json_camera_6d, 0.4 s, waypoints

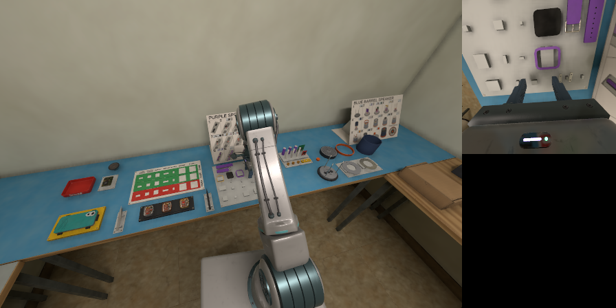R 100 103 948, 0 71 70, -25 -68 69, 53. Base. Camera 771, 0 -72 -70
{"arm": {"position": [0.100, 0.103, 0.948], "rotation": [-0.969, 0.173, -0.174, -0.245, -0.680, 0.691], "gripper": 0.053}, "base": [0.000, 0.000, 0.000]}

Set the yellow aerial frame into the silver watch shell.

{"arm": {"position": [-0.063, 0.125, 0.932], "rotation": [-0.969, 0.172, -0.175, -0.245, -0.679, 0.692], "gripper": 0.053}, "base": [0.000, 0.000, 0.000]}
